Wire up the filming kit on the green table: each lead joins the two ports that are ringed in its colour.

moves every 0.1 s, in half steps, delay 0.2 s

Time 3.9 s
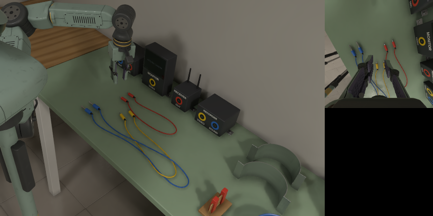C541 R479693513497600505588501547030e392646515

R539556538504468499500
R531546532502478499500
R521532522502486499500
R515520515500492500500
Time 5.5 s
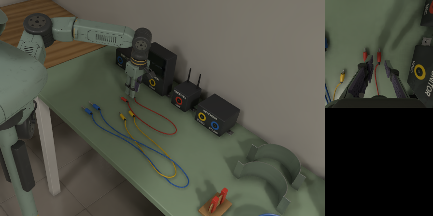C541 R491719526493600505564501577030e405656520

R499514502
R500508500
hold
hold
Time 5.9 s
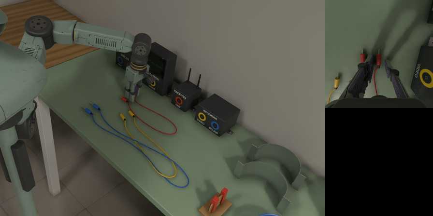C541 R491723526493600505564500577030e405659520

R500502500500500500470
hold
hold
hold
hold
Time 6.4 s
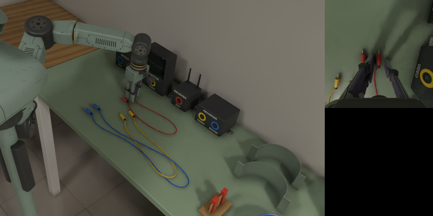C541 R491723526493600505564501577025e405659521

hold
hold
hold
R500494500
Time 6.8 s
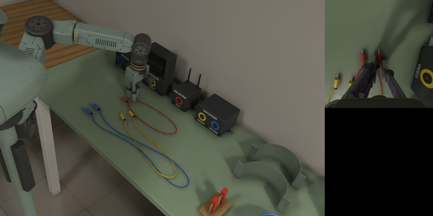C541 R491724526493600505564500577011e405659521

R500484500
R502466499500508500500
R508448494500520500500
R516442488500536500500
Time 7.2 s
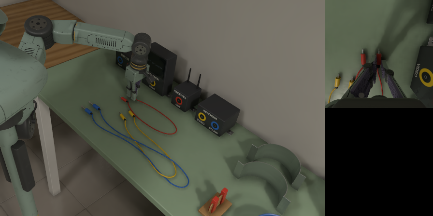C541 R491722526493600505564500577011e405658520

R527450479500550500500
R535466471500556500500
R540478468500560500500
R538488467500560500500
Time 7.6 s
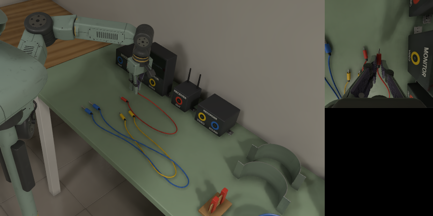C541 R494712524495600507580500560011e407655519

R538496467500560500500
R538500469500560500500
R540500468501560498500
R540500468501560498500
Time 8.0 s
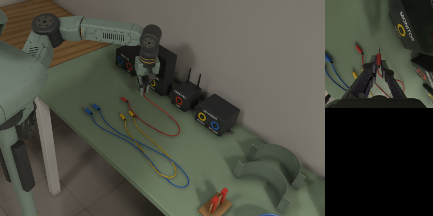C541 R502708517498600508598500521011e414655519

R538500467500560500500
R540500468500558500500
R545502467500560500500
R548506470500558500500
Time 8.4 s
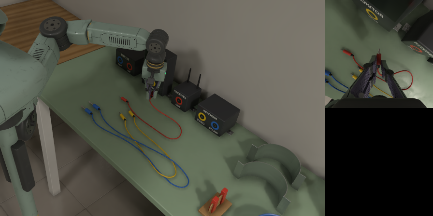C541 R511709510502600509597500478011e421657519

R553510475500552500500
R552518486501540498500
R546526500501526498500
R532526511501512498500
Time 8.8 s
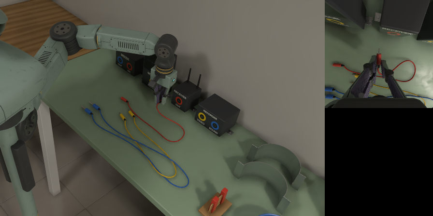C541 R520710504505600507581500441011e430660517

R521520514500504500500
R510512509
hold
hold
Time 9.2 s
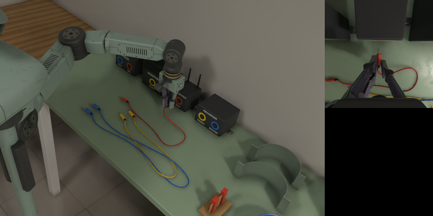C541 R528714505506600506573500431011e436664516

hold
hold
R507498506
R512498510500498500500
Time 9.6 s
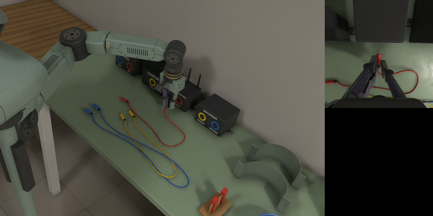C541 R528715506506600507573500431011e436664516

R513500512
R510500509
R509500507
R507500506
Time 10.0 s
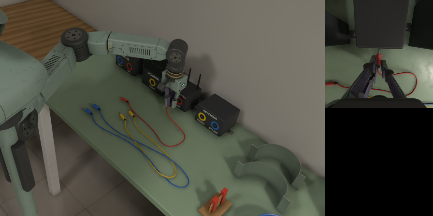C541 R530715508506600506573500432011e438664516

R508500508
R507500510
R509500511501500498500
R511500512
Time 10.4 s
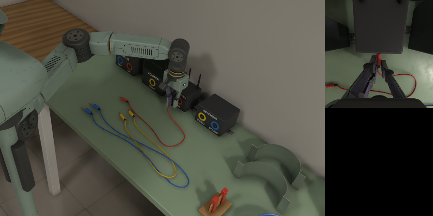C541 R532715509505600506573500432011e439664515

R511500512503500497500
R513500514
R513500514
R511498512503498497500
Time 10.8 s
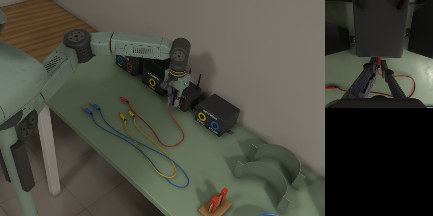C541 R533715510506600506573500432011e440665515

hold
hold
R507498506503500497500
R501498502501500498500
R498498499
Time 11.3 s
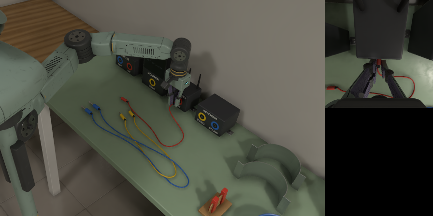C541 R534715511505600506573500432011e441665514

R497498497
R497498497500500500500
hold
hold
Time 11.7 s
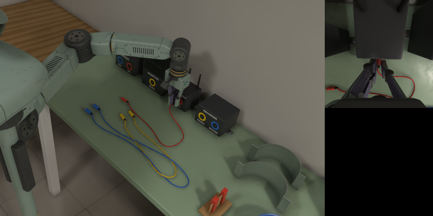C541 R533715511506600507573500432011e440665515

R498498499499500502519
R498496499
R493490494
R485482485500498500500
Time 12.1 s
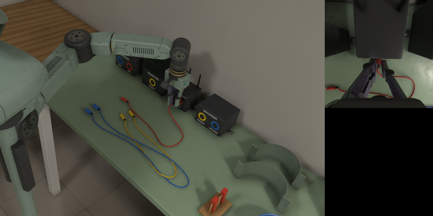C541 R533715511506600506573500432015e440665515

R464472481500488500500
R443466482500474500500
R433474494500456500500
R432486504500442500500
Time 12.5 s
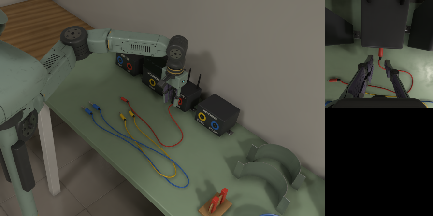C541 R528711508505600507577500436030e437662515

R437498511498434501500
R442500515498430501500
R448502514500432500500
R450506515500434500500
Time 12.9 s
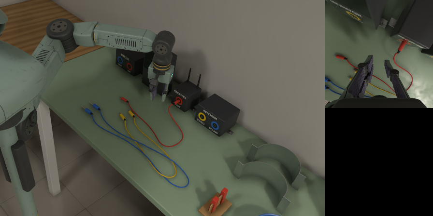C541 R515708509503600508596500473030e425658518

R449506517499432502500
R449506517499432502500
R449506517500432500500
R449504517500434500500
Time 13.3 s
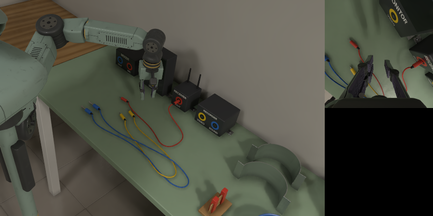C541 R504709512498600508598500521030e417655519

R448504516500436500500
R448506516499442502500
R452506515499454502500
R459504513500464500500
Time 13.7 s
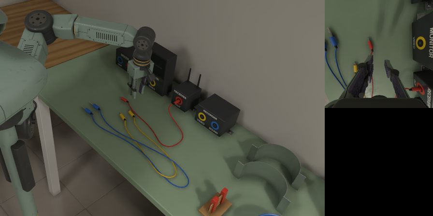C541 R493710515495600507578499562030e408652518

R470502510500476500500
R481502507500486500500
R491502504
hold
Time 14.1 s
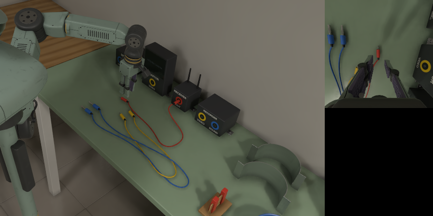C541 R486711518493600506561500579030e400651518

hold
hold
R500510500500500500504
R500520500
R500536500
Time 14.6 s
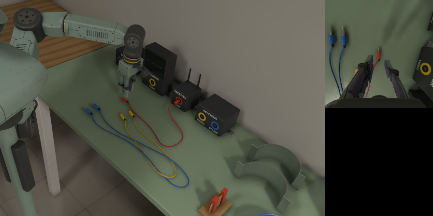C541 R485711518493600506560500580030e399651518

R500546500
R500544500
R500538500
R500524500
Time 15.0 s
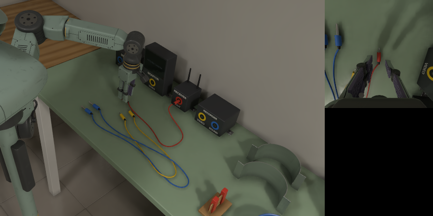C541 R485719518493600506560500580034e399654519

R500516500
hold
hold
R500502500500500500466
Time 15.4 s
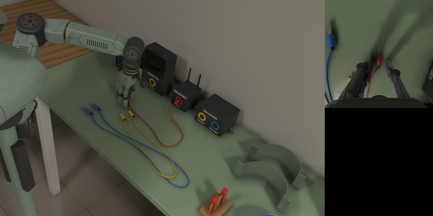C541 R485723518493600506560500580034e399656520

hold
hold
R501502502500500500500
hold
hold
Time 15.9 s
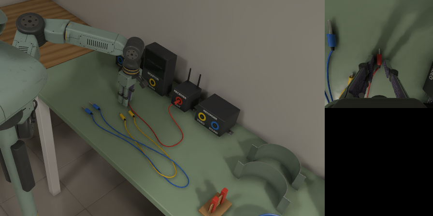C541 R485723518493600505560500580023e399656520

hold
hold
hold
R500488500
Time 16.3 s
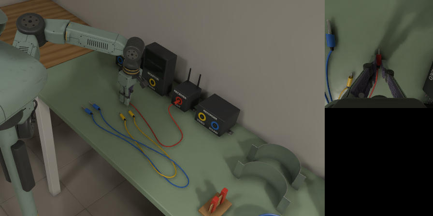C541 R485724518493600505560500580011e399657520

R500474500500502500500
R499456504500514500500
R495446511500530500500
R489446524500546500500
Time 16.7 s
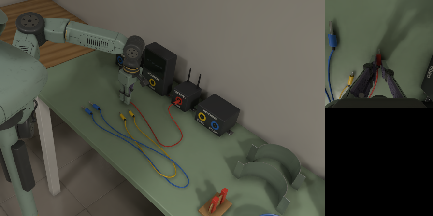C541 R485721518493600505561500579011e399655519

R481458536500554500500
R479472544500560500500
R479484546500562500500
R481492545500562500500
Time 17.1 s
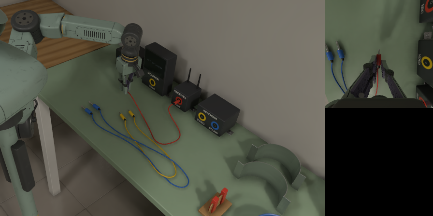C541 R483711523495600507581500558011e395653518

R479498544502562501500
R479500544502562501500
R479500544502562501500
R481500545500560500500
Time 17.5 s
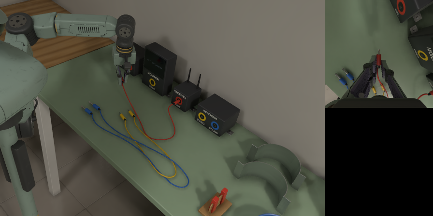C541 R479709532499600508598500518011e390657519

R479500544499562502500
R480502548500562500500
R484504549502560501500
R487510553502556501500
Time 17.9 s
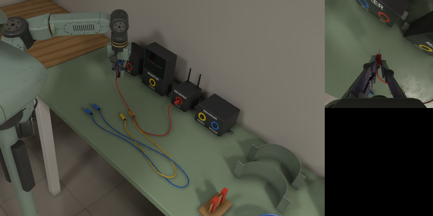C541 R474708541502600508597500474011e385662519

R493514554502550501500
R502522551500536500500
R513526541500520500500
R517522528502508501500
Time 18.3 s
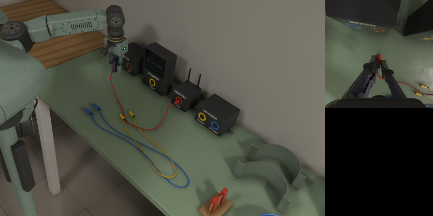C541 R472710551505600507581500442011e384666520

R512516516
R507508506
hold
hold
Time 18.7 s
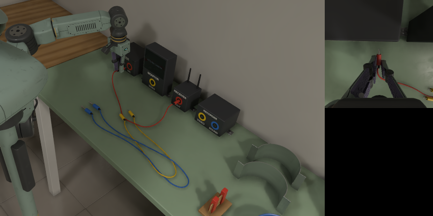C541 R474714558505600506573500431011e388669521

hold
hold
R505498505500502500500
R511498512
R513500512
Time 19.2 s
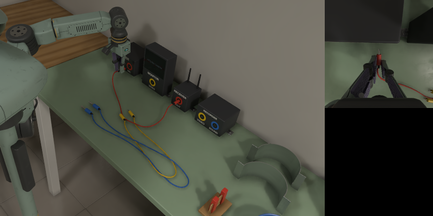C541 R474715559506600507573500431011e388669521

R510500509
R508500508
R506500508
R508500508
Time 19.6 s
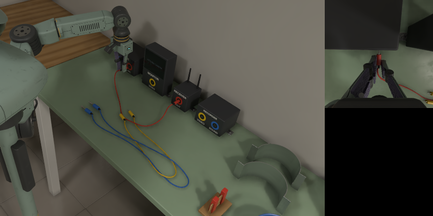C541 R477715561506600506572500431011e391669522

R510500509501500498500
R510498509
R511498512
R511498512503500497500
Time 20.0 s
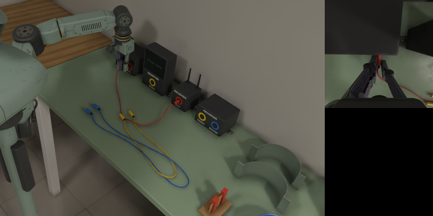C541 R478715563506600506572500431011e393669522

R513498514
R513498514505500495500
R513498512
hold
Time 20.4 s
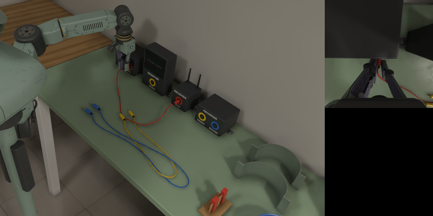C541 R479715564506600506572500431011e395669522

hold
R505498505503500497500
R501498502501500498500
R499498498
R497498497
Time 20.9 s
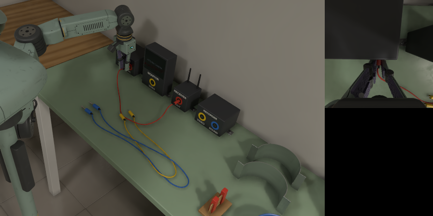C541 R479715564506600506572500431011e395669522

hold
hold
R499498498499500502519
R499496498
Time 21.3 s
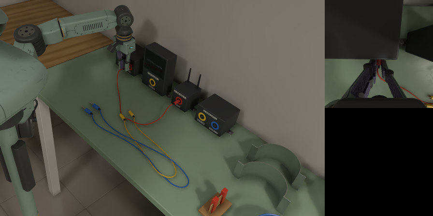C541 R479715564506600506572500431011e394669522

R495490495
R487482486
R482472462500494500500
R483464437500486500500
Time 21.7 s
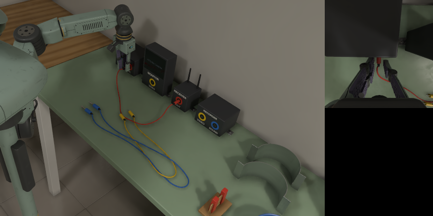C541 R479714563506600506572500431028e395669522

R494470417500470500500
R509484409498456499500
R521498410498448499500
R527502412498442499500
